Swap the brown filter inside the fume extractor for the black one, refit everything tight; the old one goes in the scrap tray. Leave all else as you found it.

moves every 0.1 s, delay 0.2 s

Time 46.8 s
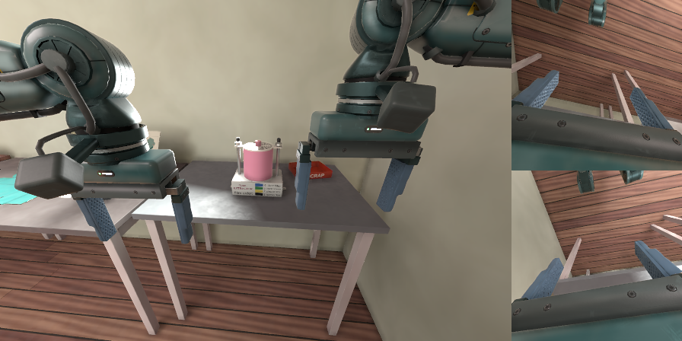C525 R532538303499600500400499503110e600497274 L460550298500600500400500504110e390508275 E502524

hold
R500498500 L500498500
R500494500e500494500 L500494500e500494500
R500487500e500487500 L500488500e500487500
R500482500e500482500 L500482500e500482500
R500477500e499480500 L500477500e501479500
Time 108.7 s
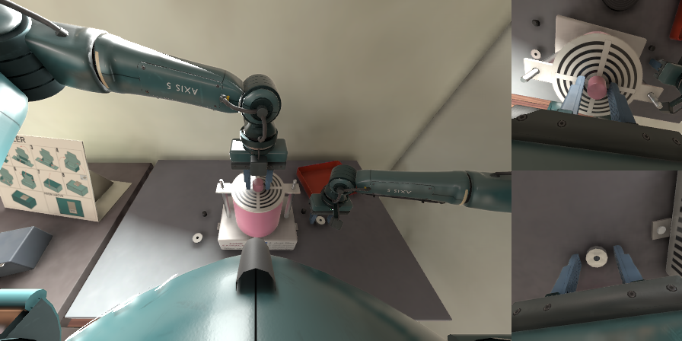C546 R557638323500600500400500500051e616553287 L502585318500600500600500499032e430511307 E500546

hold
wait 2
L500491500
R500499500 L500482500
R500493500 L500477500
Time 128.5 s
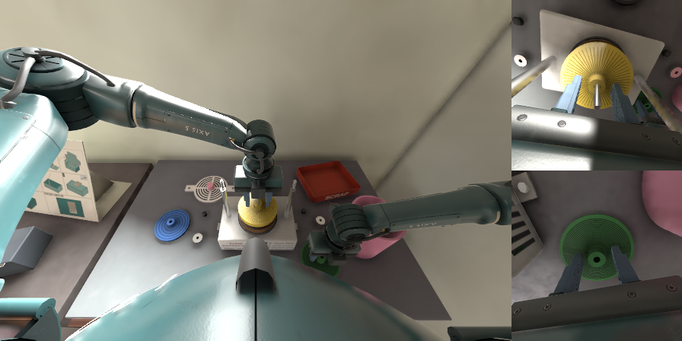C546 R549636293500600500600500499045e617549286 L502605318500600500600500499045e432524311 E500546

hold
L500500500500500500460
L500500500500500500460
L500500500500500500460
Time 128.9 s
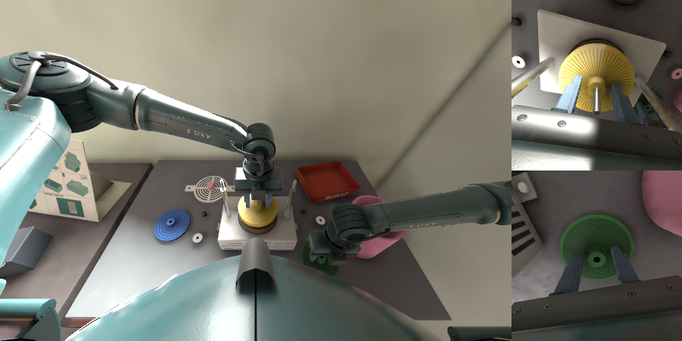C546 R549636293500600500600500499045e617549286 L502606318500600500600500499044e432525311 E500546

hold
hold
hold
hold
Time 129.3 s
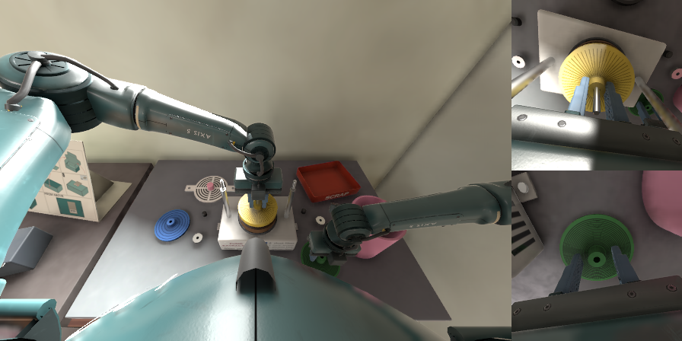C546 R549636293500600500600500499045e617549286 L502606318500600500600500499024e432525311 E500546

hold
L500491500
R500499500 L500481500e499486497
R500492500 L500472500
R500483500 L500466499
R500469500 L500463499
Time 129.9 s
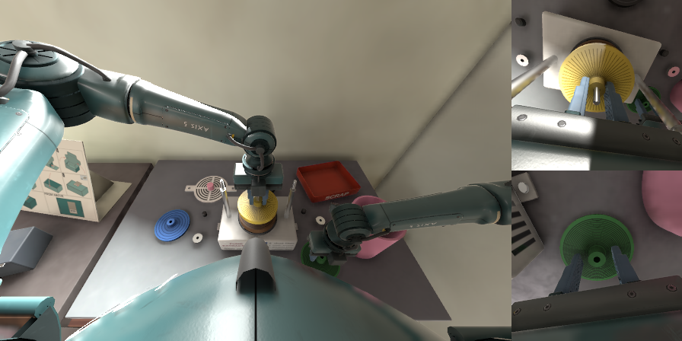C546 R549636293500600500600500499045e617549286 L502601318500600500600500499024e432522310 E500546

R498457502 L500463499
R492452506e498474504 L500459500
R486453511 L498456500
R479455513 L487459501
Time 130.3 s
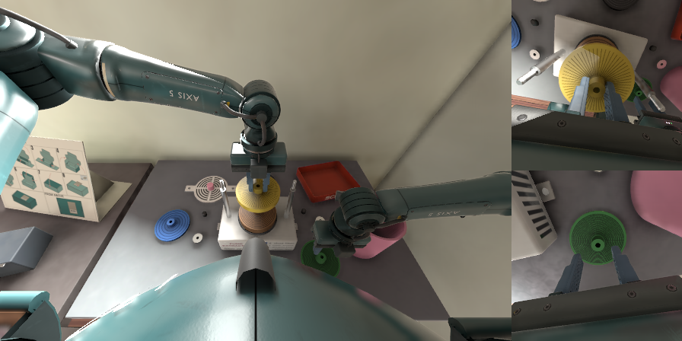C546 R548621294500600500600500499045e619544284 L502585318500600500600500499024e430514308 E500546

R473458512 L475467502
R470460514500500499500 L462480504
R469461516 L454492505
R469461517e471476519 L450498505
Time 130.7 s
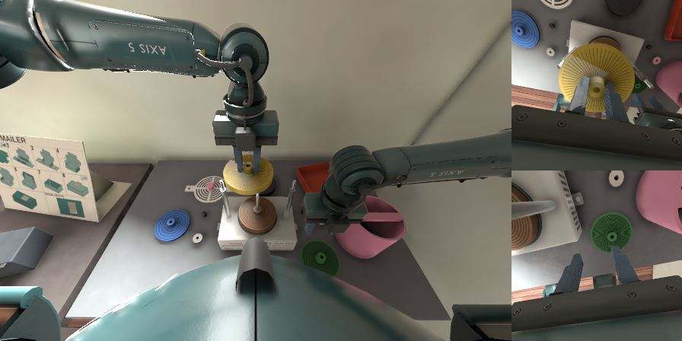C546 R538601299500600500600500499045e613533290 L494569318500600500600500499024e423507303 E500546

R470461517e472475515 L450500504
R470460517 L450500504
R469463517 L450499505
R467476518 L450499505e466508474
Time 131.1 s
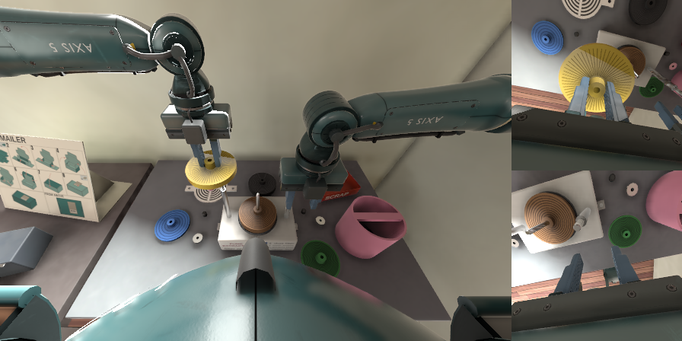C546 R525583306500600500600500499045e601523299 L473568320500600500600500499024e404509296 E500546

R465493519 L451500505e469508473
R468513518 L452499505
R473528515 L456499504
R480528511 L467499503
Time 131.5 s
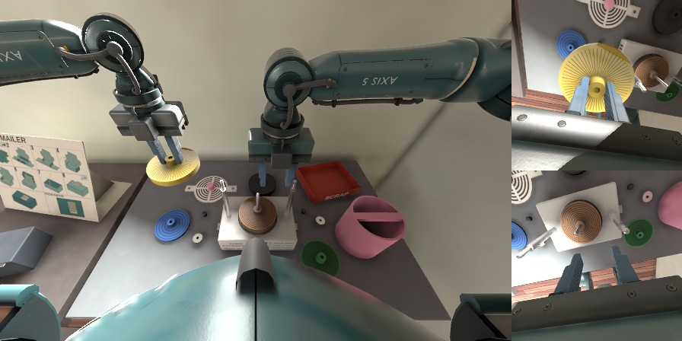C546 R510576314500600500600500499045e586517305 L450568322500600500600500499024e389514284 E500546

R487520507 L478499502
R494510504 L489499501
hold
hold
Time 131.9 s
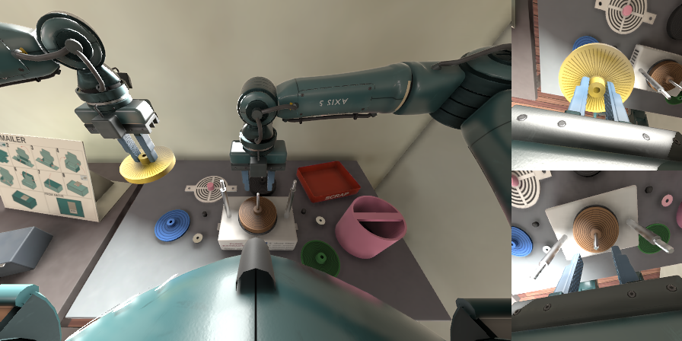C546 R502586319501600500600499499045e576522310 L437567323500600500600500499024e381518275 E500546

L501500500
hold
hold
R500509499
R500519499
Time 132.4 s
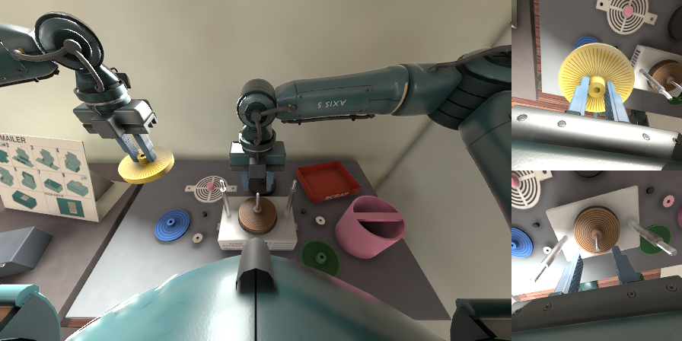C546 R502586319500600500600500499045e576523310 L437568323500600500600500499024e380518275 E500546

R499527500
R499532500
R500533500
R500532500
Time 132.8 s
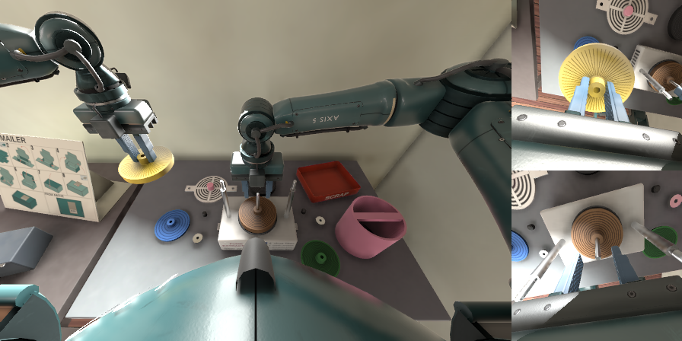C546 R502595319500600500600500499045e575527311 L437568323500600500600500499024e380518275 E500546

R500526500
R500521500
R500516500
R500512499
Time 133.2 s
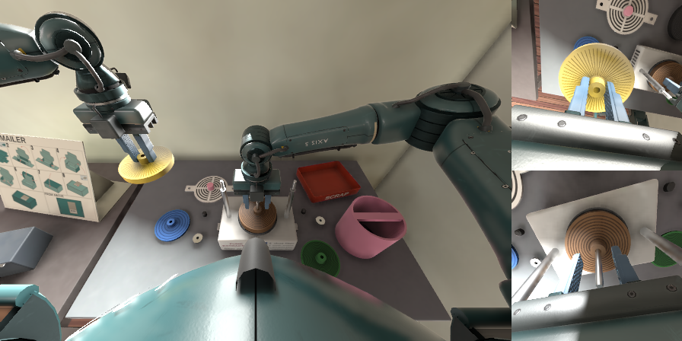C546 R502607319500600500600500499045e574534312 L437568323500600500600500499024e380518275 E500546

R500506500
hold
hold
R501500500500500500460
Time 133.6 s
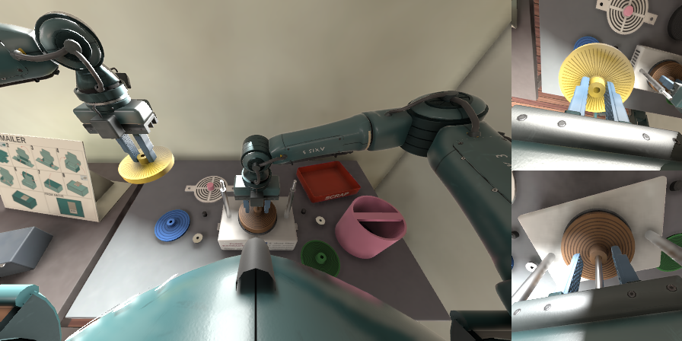C546 R502612319500600500600500499045e573537312 L437568323500600500600500499024e380518275 E500546

R501500500500500500460
R500500500500500500461
hold
hold
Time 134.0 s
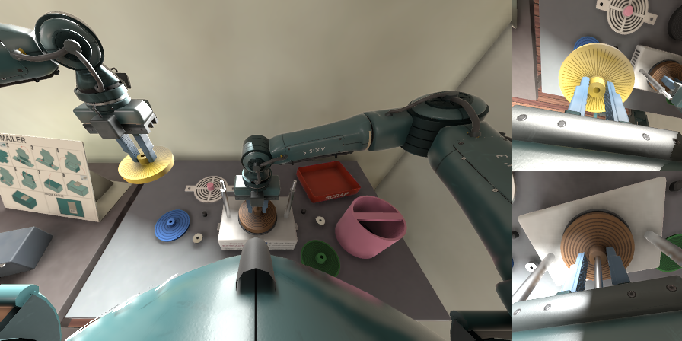C546 R502612319500600500600500499026e574537312 L437568323500600500600500499024e380518275 E500546

hold
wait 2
R499491500
R499481500e503487499
R499471500e504480498
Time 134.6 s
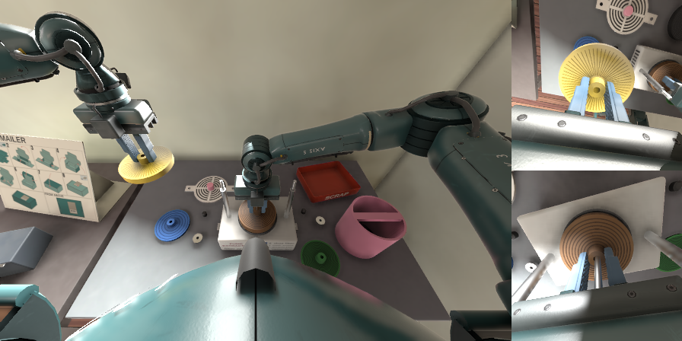C546 R502612319501600500600499499024e573537312 L437568323500600500600500499024e380518275 E500546

R499465500
R499463500
R499463500
R499462500
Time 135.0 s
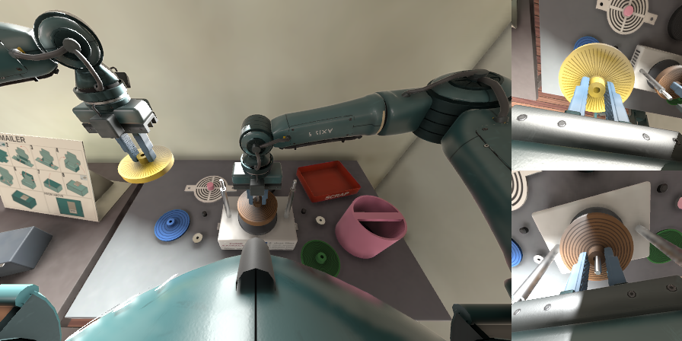C546 R502599319501600500600499499024e574530311 L437567323500600500600500499024e380518275 E500546

R499460500
R500457500
R502454502
R512458508
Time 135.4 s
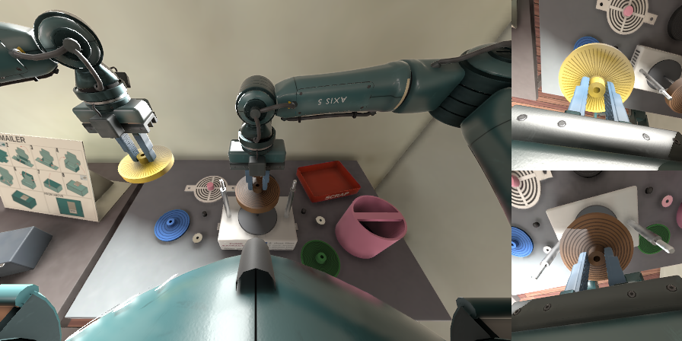C546 R502582319500600500600500499024e575522310 L437567323500600500600500499024e380518275 E500546

R523468516
R533482523
R540495527
R543503529
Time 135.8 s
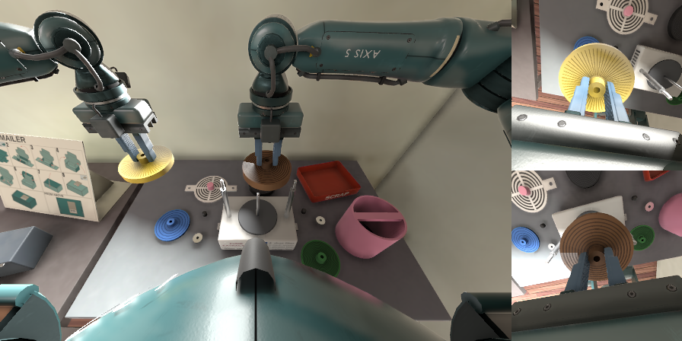C546 R509566324500600500600500499024e580515306 L437567323500600500600500499024e380518275 E500546

R542508528
R540516527500500500500
R536524524
R533531522e516513494
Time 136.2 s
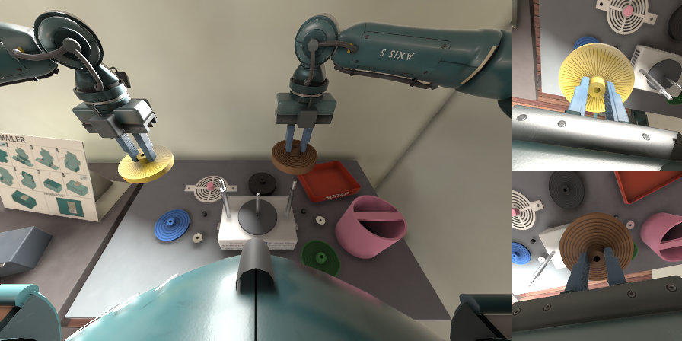C546 R528569336500600500600500499024e593518302 L437567323500600500600500499024e380518275 E500546

R532534522
R531534521
R531534521
R531534521
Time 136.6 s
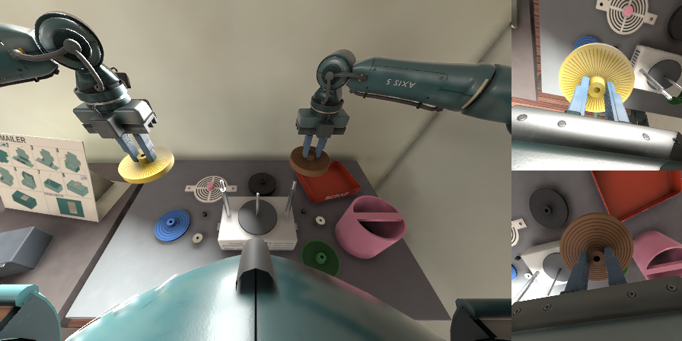C546 R542583346500600500600500499024e600525300 L437567323500600500600500499024e380518275 E500546

R531535521
R531534521
R531534521500500500500
R530532521
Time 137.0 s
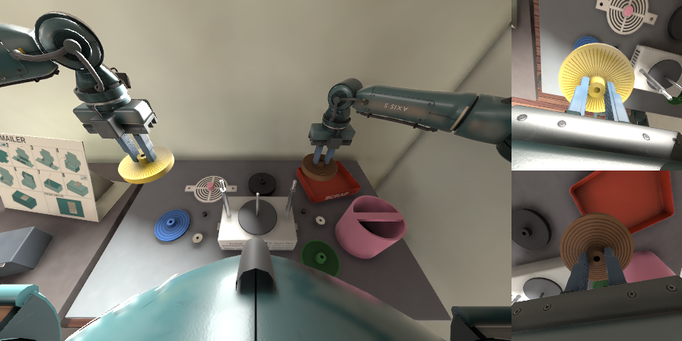C546 R556599356500600500600500499024e604533299 L437567323500600500600500499024e380518275 E500546

R528531520
R521523515
R513514509
R506506505
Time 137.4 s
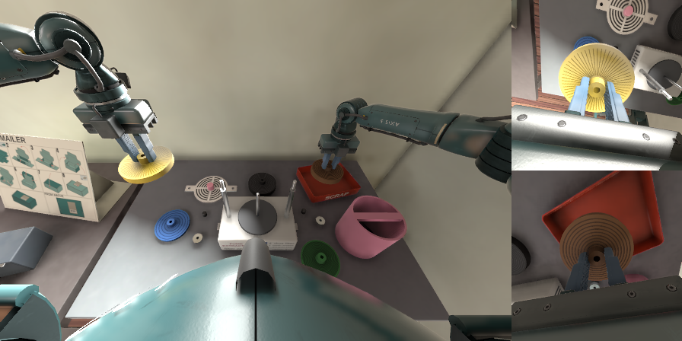C546 R570613365500600499600500499024e603541299 L437567323500600500600500499024e380518275 E500546

hold
hold
hold
hold
hold
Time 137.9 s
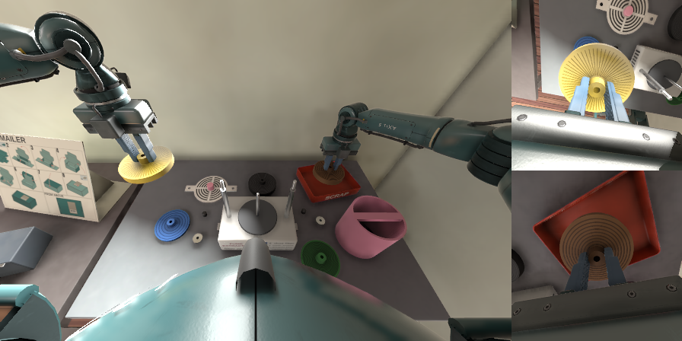C546 R572616366500600500600500499024e602544300 L437567323500600500600500499024e380518275 E500546

R500507499
R500516499
R500523500
R500525500
R500521499
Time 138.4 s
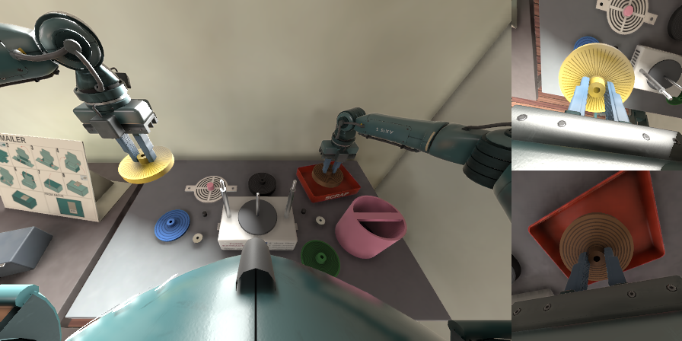C546 R572621366500600500600500499024e601545300 L437567323500600500600500499024e380518275 E500546

R500515500
R500511500
R500509500
R500504500
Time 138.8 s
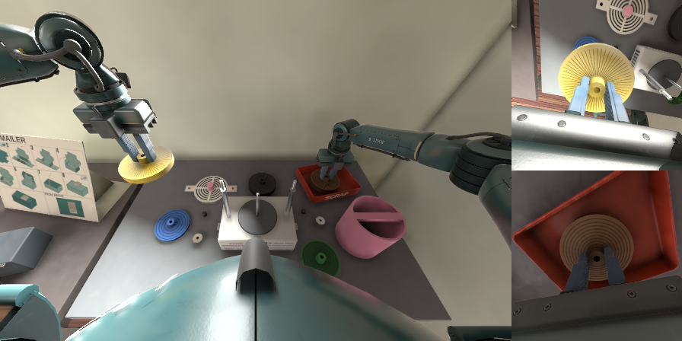C546 R572630366500600500600500499024e599550301 L437567323500600500600500499024e380518275 E500546

hold
hold
R500502499500500500521
R500500499
hold
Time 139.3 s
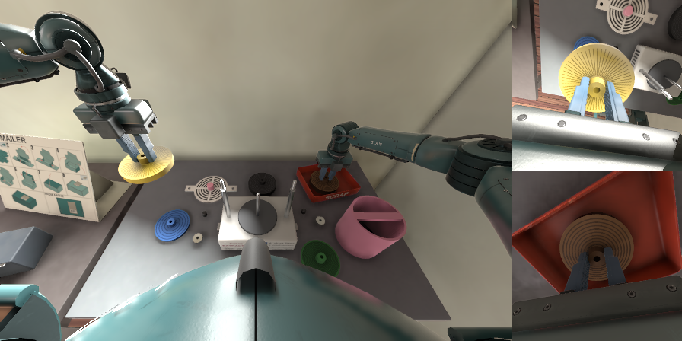C546 R572631367500600500600500499024e599551301 L437568323500600500600500499024e380518275 E500546

R500497500
R500490500
R498482500
R490477500
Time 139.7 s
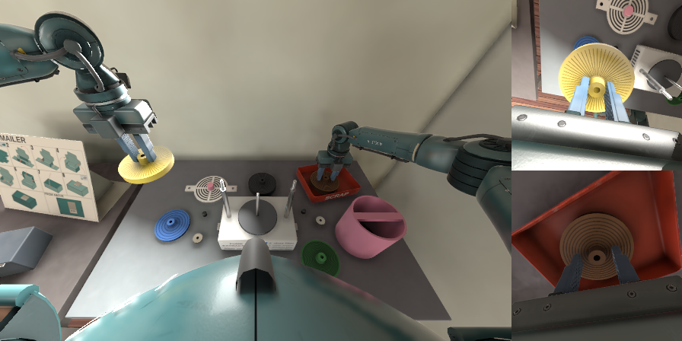C546 R572630366500600500600500499045e599551301 L437567323500600500600500499024e380518275 E500546

R478477499
R464486499e486491510
R454497498
R450503498
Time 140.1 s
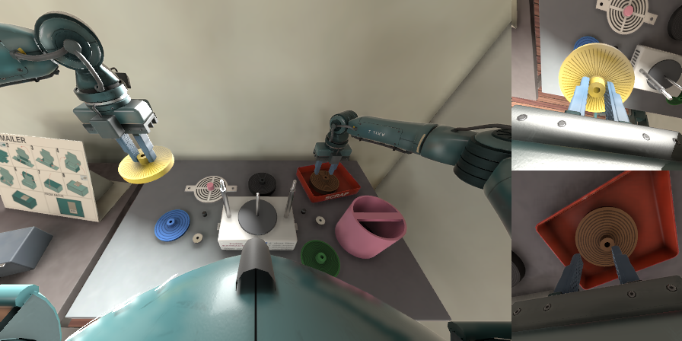C546 R565621366500600500600500499045e599547301 L437567323500600500600500499024e380518275 E500546

R449503498
R450503498
R449504498
R450504498
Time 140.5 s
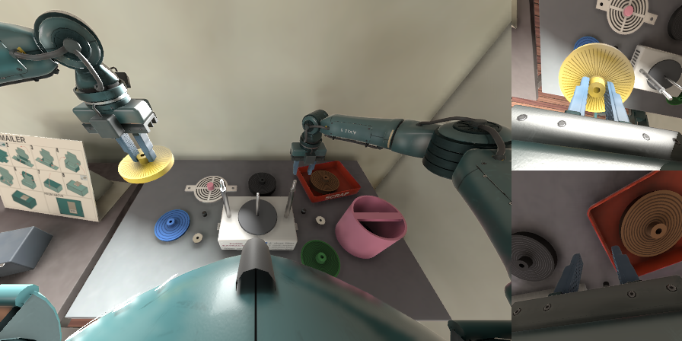C546 R543621365500600500600500499045e588546307 L437567323500600500600500499024e380518275 E500546

R450503498
R451502498
R455502498
R466502498
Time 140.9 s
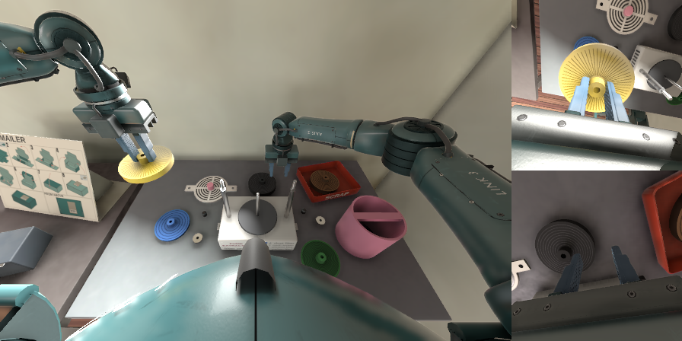C546 R520623364500600500600500499045e572548312 L437567323500600500600500499024e380518275 E500546

R477502499
R489501500
hold
hold
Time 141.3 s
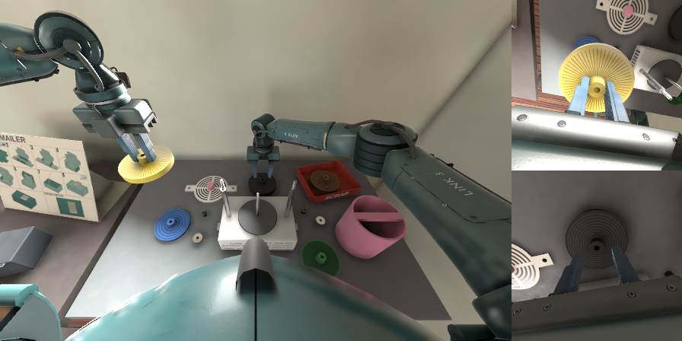C546 R507624364500600500600500499045e559550313 L437567323500600500600500499024e380518275 E500546

R502506501
R503512501
R502514501
R501512500
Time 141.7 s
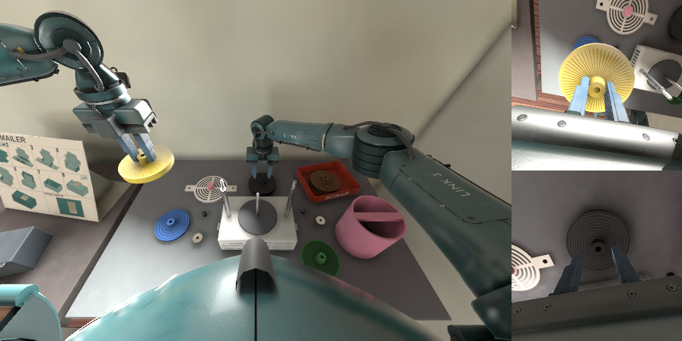C546 R507626364500600500600500499045e558551313 L437567323500600500600500499024e380518275 E500546

R500511500
R500510500
R501506500
R501502500
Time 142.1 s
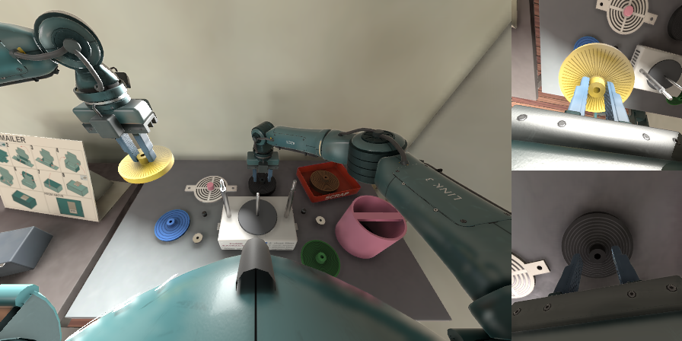C546 R507631364500600500600500499045e557554312 L437567323500600500600500499024e380518275 E500546

hold
R500500500500500500460
R500500500500500500460
R500500500500500500460
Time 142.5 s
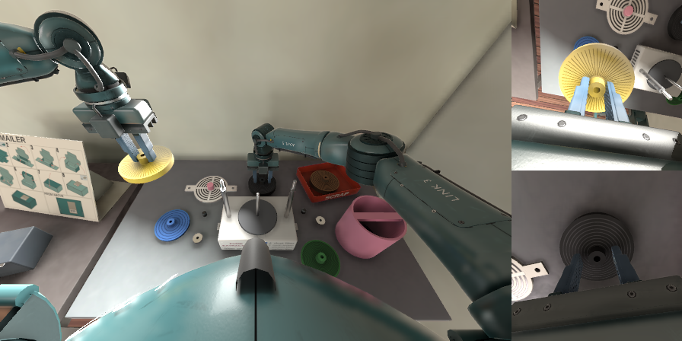C546 R508632364500600500600500499045e557555312 L437567323500600500600500499024e380518275 E500546

hold
hold
hold
hold
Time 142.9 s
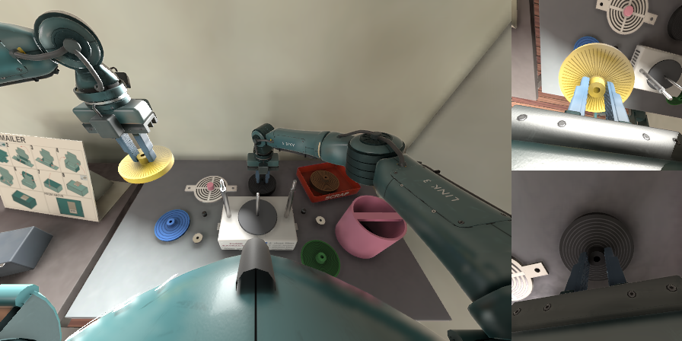C546 R508632364500600500600500499024e557555312 L437567323500600500600500499024e380518275 E500546

hold
R500490500
R500479498
R499465493
R498457486
R498453479
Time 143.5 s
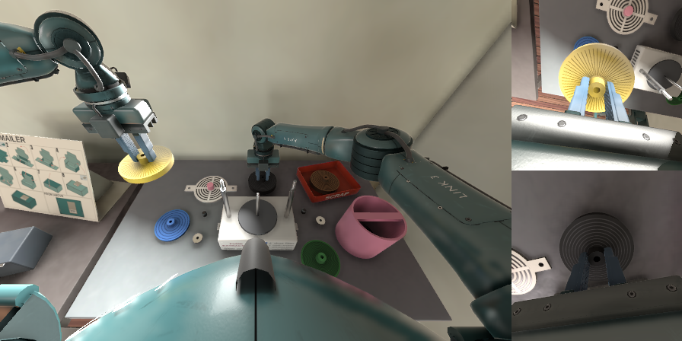C546 R508626363500600500600500499024e558552312 L437567323500600500600500499024e380518275 E500546

R497454474e520469500
R496455472
R497456471
R497456471
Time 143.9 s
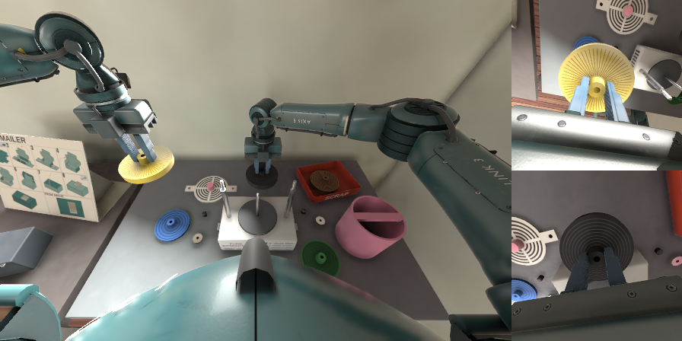C546 R506607354500600500600500499024e567541313 L437568323500600500600500499024e380519275 E500546

R496456471
R496460468
R495466463
R495478458
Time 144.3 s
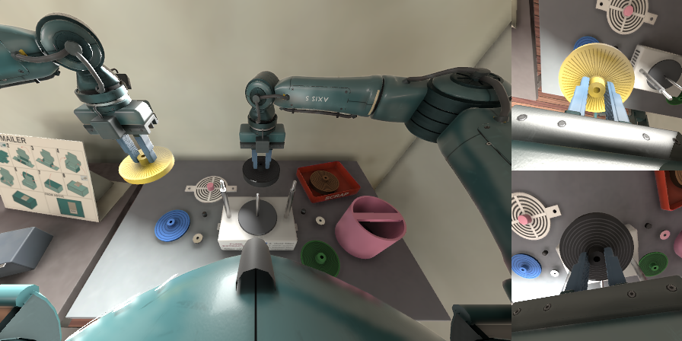C546 R505588341500600500600500499024e573530311 L437568323500600500600500499024e380519275 E500546

R494490456
R495499465
R497503478
R499503489500500500500
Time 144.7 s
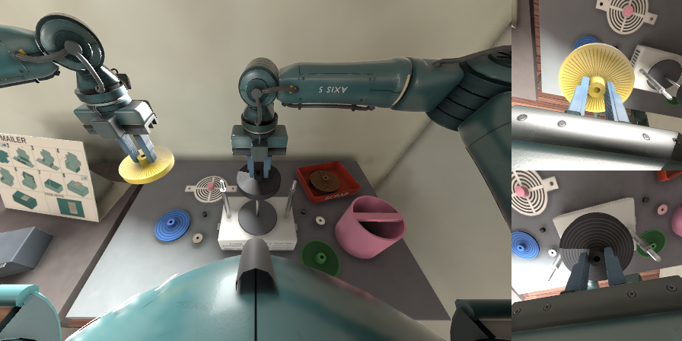C546 R502580323500600500600500500024e576523310 L437568323500600500600500499024e380519275 E500546

hold
hold
hold
R500503500
R500507500
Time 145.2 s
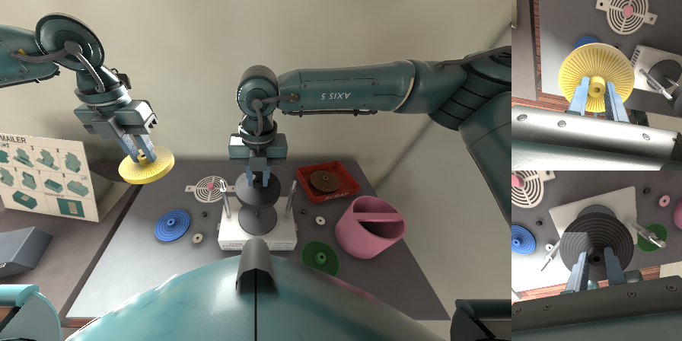C546 R502581319500600500600500499024e576523310 L437568323500600500600500499024e380518275 E500546

R500508500
R500507500
R500507500
R500506500
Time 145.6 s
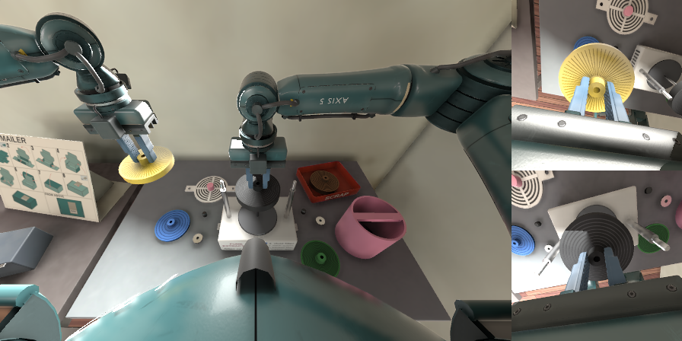C546 R502584319500600500600500499024e576525310 L437568323500600500600500499024e380518275 E500546

R500503500
hold
hold
R500508500
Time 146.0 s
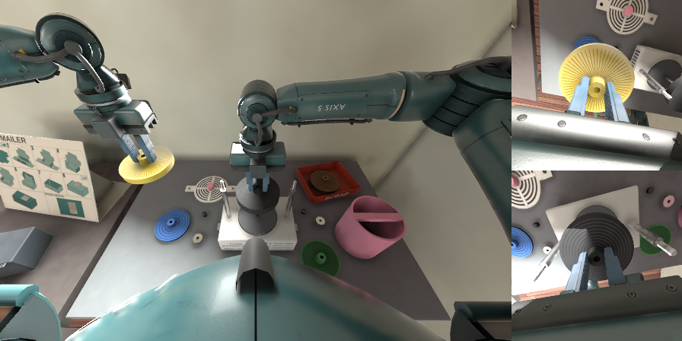C546 R502586319500600500600500499024e576526310 L437568323500600500600500499024e380518275 E500546

R500518500
R500527500
R500531500
R500532500
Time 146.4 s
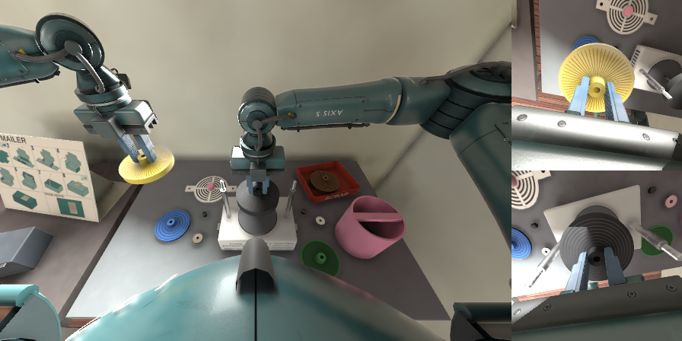C546 R502591319500600500600500499024e576528311 L437568323500600500600500499024e380518275 E500546

R500531500
R500526500e498511501
R500521499e496509501
R500516499e498508501
